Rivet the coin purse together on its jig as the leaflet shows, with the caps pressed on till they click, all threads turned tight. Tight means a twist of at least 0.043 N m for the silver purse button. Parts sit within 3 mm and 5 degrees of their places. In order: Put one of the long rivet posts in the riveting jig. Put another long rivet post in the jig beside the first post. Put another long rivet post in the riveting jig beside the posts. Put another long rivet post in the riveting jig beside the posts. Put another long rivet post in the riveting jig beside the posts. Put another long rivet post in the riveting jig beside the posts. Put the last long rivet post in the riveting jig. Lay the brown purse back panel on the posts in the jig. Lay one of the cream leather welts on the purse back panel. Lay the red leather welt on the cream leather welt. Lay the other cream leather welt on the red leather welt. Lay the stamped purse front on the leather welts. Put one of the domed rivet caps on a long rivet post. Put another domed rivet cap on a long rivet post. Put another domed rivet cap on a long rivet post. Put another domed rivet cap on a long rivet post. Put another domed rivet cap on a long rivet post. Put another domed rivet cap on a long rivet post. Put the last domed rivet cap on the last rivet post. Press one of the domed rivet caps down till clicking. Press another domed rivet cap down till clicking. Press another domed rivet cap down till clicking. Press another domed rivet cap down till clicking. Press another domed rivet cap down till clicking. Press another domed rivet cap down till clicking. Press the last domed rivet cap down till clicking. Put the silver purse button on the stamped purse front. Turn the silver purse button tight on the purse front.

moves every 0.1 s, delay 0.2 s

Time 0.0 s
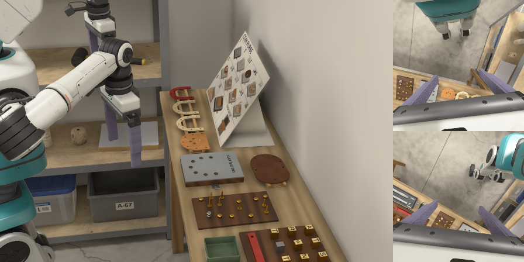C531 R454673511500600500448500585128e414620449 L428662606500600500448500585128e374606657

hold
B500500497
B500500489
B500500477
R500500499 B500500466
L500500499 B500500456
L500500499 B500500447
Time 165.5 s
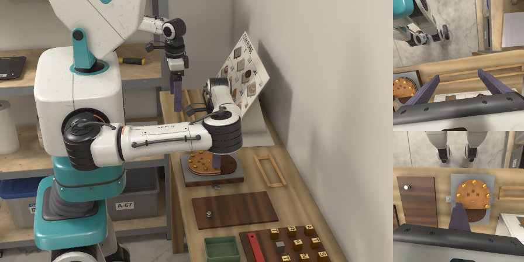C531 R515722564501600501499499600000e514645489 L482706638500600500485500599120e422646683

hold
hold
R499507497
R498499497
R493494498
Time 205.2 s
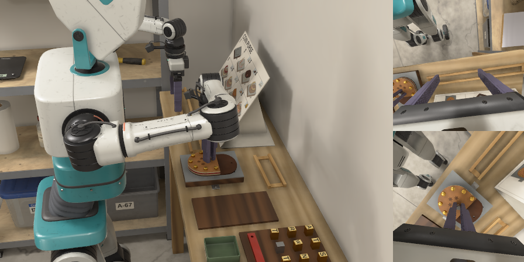C531 R510724574500600500588500548012e513644501 L482707639500600500485500599120e422646683

R500500500500553500500e499493501
R500500500500553500500
R500500500500553500500
R500500500500553500500
R500500500500553500500
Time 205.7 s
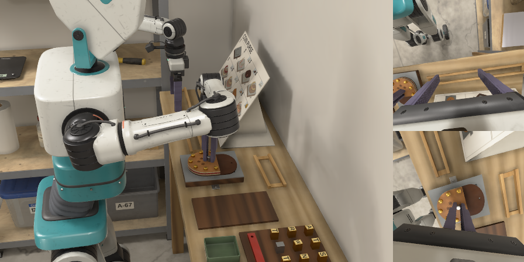C531 R510724574500600500588500453012e512641501 L482707639500600500485500599120e422646683

R500500500500553500500
R500500500500553500500e498492502
R500500500500553500500
R500500500500553500500
R500500500500553500500
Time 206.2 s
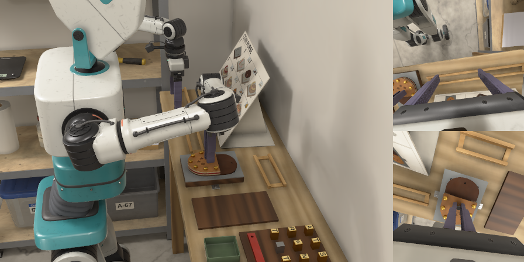C531 R510724574500600500508500400012e512637502 L482707639500600500485500599120e422646683

R500500500500553500500
R500501500500553500500
R500501500500549500500e496489505
R500501500500531500500
R500500500500512500500
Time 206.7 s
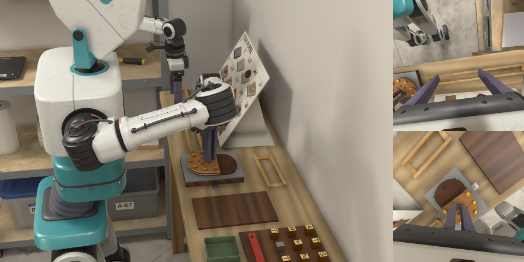C531 R510724574500600500423500436013e510633503 L482707638500600500485500599120e422646683

hold
hold
R500500500500500500510
R500500500500500500509
hold
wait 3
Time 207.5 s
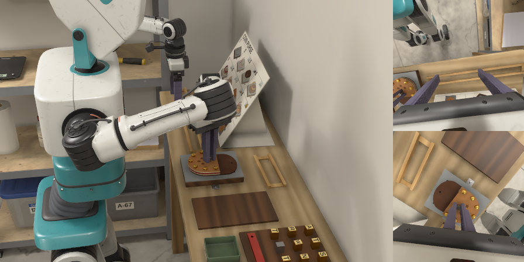C531 R510724574500600500417500444012e510632503 L482707638500600500485500599120e422646683

hold
hold
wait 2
R500493500
R500484499500500500525
R498471495
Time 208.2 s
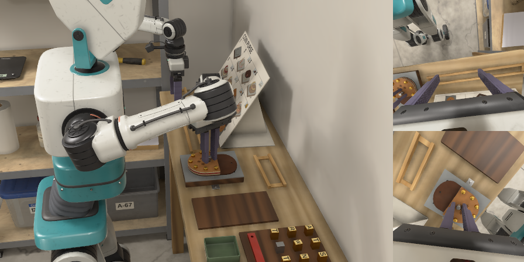C531 R510723574500600500417500445021e510631503 L482707639500600500485500599120e422646683

R496461490500500500540
R493460476499500500540
R489466463499500500540
R488472458500500501540
R488478459500500501528
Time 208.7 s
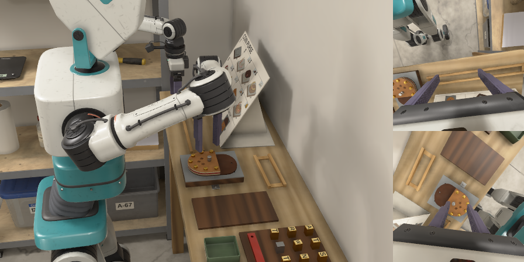C531 R507705565501600500417501445072e507621491 L482707639500600500485500599120e422646683

R491485469
R494491481
R497496491
hold
hold
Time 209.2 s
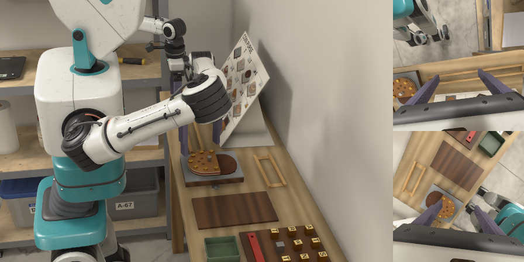C531 R502697551500600501417501445100e504617476 L482707639500600500485500599120e422646683

hold
hold
hold
hold
hold
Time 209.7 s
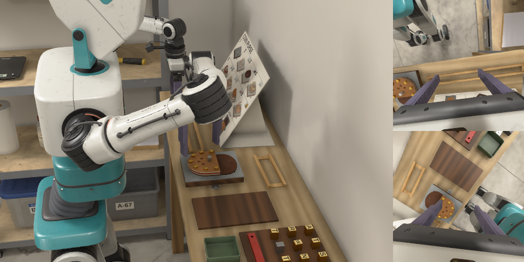C531 R502697551500600500417500445100e504617476 L482707638500600500485500599120e422646683

hold
hold
hold
hold
hold
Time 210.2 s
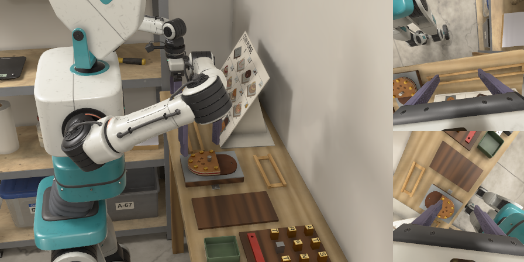C531 R502697551500600500417500445100e504617476 L482707638500600500485500599120e422646683

done
